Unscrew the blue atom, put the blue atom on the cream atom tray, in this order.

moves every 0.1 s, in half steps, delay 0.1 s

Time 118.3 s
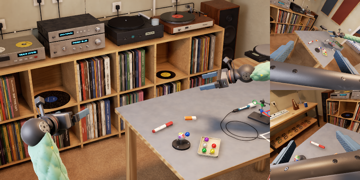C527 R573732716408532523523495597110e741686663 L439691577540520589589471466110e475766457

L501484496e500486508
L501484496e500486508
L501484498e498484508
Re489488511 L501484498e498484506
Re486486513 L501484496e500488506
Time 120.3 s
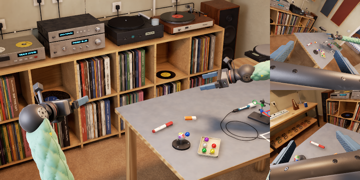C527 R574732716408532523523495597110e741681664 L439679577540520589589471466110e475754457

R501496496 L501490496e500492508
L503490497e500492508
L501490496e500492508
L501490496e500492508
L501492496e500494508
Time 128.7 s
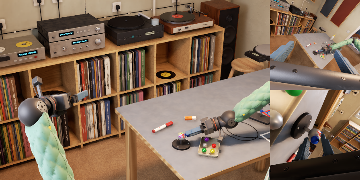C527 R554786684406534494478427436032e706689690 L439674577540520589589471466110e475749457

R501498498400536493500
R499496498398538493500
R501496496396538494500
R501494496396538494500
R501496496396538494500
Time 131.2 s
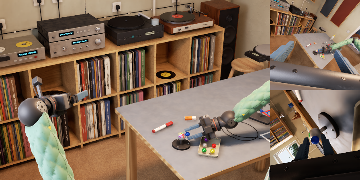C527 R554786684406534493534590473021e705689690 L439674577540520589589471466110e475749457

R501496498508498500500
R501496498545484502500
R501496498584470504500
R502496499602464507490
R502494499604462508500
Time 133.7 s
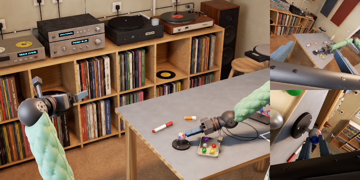C527 R554786684406534494480431430020e706689690 L439674577540520589589471466110e475749457

R503496497500500500512
R501496496492502500500
R501496496455516498500
R501496496416530496500e493512504 Le499498510
R501498496398536493500
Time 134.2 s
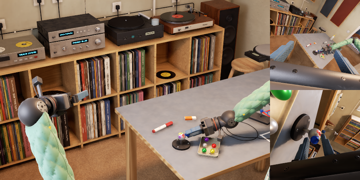C527 R554786684406534494472413459032e706690690 L439674577540520589589471466110e475749457

R499496498396538494500
R501498496398538495500
R501496498396538494500
R501496498394538494500
R501496496396536494500
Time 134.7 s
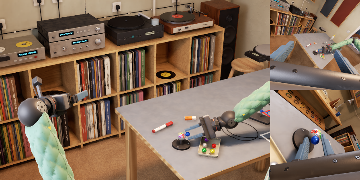C527 R554786684406534494469425559032e706689690 L439674577540520589589471466110e475749457

R501496496398536493500
R501496498396538492500
R501496498398538495500
R501496496396538494500
R501496496396538494500
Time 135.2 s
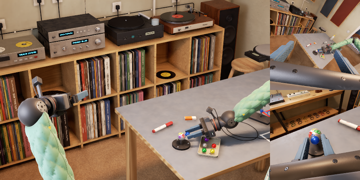C527 R554786684406534494497511599032e705688690 L439674577540520589589471466110e475749457

R501498496398538495500e493510504
R501496498398536495500
R501496498398536493500
R501496498396536492500
R501496496396538494500
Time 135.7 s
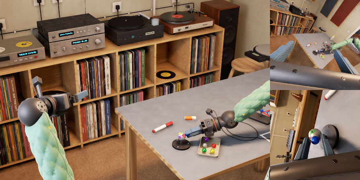C527 R554786684406534493528586543032e705688690 L439674577540520589589471466110e475750457

R501496496394538494500
R501496496404534494500
R501496498439522496500
hold
hold
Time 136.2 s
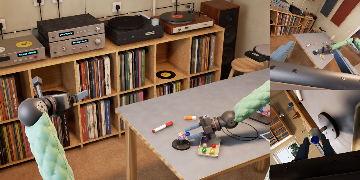C527 R554786684406534493534590473032e705688690 L439674577540520589589471466110e475750457

R501496498500500500482
hold
hold
hold
R501496496508498500500
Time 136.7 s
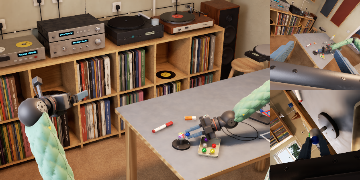C527 R554786684406534493534590473020e705688690 L439674577540520589589471466110e475750457

R501496496545484504500
R501496496583470506490
R501496496602464507500e498514501 Le502498509
R503494497604462508500
R503494497614458509500
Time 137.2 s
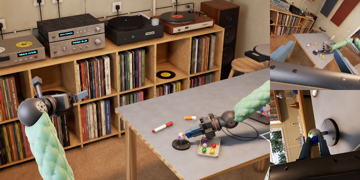C527 R554786684406534493528585545020e705689690 L439674577540520589589471466110e475749457

R503494497608462509500
R505494497604464508500
R505494497606462508500
R505494497606462508500
R505494497604462508500
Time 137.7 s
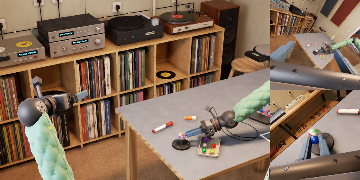C527 R554786684406534494495506600020e706689690 L439674577540520589589471466110e475750457

R505494497604462508500
R505494497604462508500
R505494497604462508500
R505494497606464508500
R505494497606464506500e498512501 Le499498510
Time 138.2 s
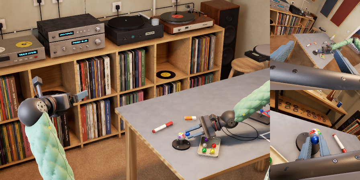C527 R554786684406534494468422554020e706689690 L439674577540520589589471466110e475750457

R505494497604462506500
R505494497606462506500
R505494497608462507500
R505494497604462508500
R505494497596464506500
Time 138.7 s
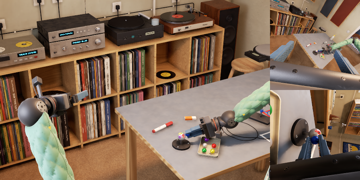C527 R554786684406534494473415454020e706689690 L439674577540520589589471466110e475750457

R505494497561478504500
R505494497522492502500
hold
hold
R503494497499500502512
R501496496492504500500
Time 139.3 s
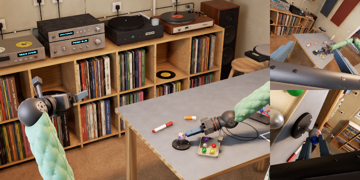C527 R554786684406534493480431430020e706689690 L439674577540520589589471466110e475750457

R501496496455516498500
R501496496416530496500
R501498498398536493500
R499496498398536495500
R499496498394538494500e493510504
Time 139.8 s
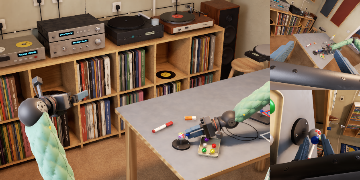C527 R554786684406534493467406488032e706689690 L439674577540520589589471466110e475750457

R501496496396538494500
R501496496394538494500
R501496496398538493500
R501498498394538492500
R501496498398536495500
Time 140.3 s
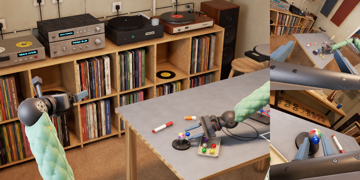C527 R554786684406534494475445580032e706689690 L439674577540520589589471466110e475750457

R501496496396538494500
R501496498396538494500
R502498499396538494500
R501496496398538495500
R501496496396538492500
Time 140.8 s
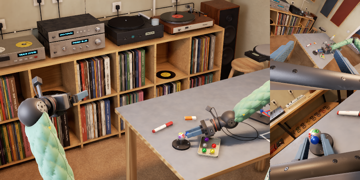C527 R554786684406533494507538592032e705688690 L439674577540520589589471466110e475750457

R501496498394538494500e495512503 Le502498509
R501496498394538494500
R501496498388540494500
R501500496390538493500
R501496496402534494500
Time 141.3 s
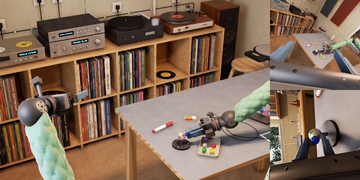C527 R554786684406533494533594512032e705689690 L439674577540520589590471466110e475750458

R501496496439522496500
R501496498480508499500
hold
R501496496502500501482
hold
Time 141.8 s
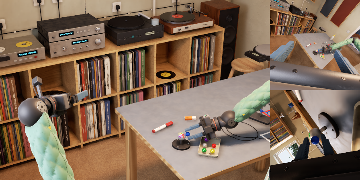C527 R554786684406534493534590473032e705688690 L439674577540520589589471466110e475750458

hold
R501496498
R501496498506498500500
R501496498543484502500
R501496498584470504490
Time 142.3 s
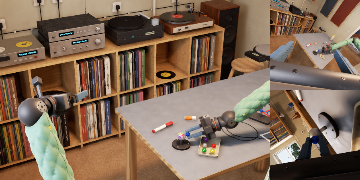C527 R554786684406534494534592479020e705688690 L439674577540520589589471466110e475750458

R501496498604464508500
R502494499604464508500
R502494499606462506500
R502494499606462506500
R505494497606462508500e498512501 Le500498506
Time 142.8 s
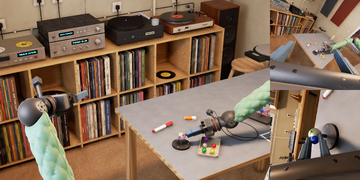C527 R554786684406534493519567572020e705688690 L439674577540520589589471466110e475750457

R505492497604462508500
R505492497608462509500
R505492497606462508500
R505492497604462508500
R505492497606462508500
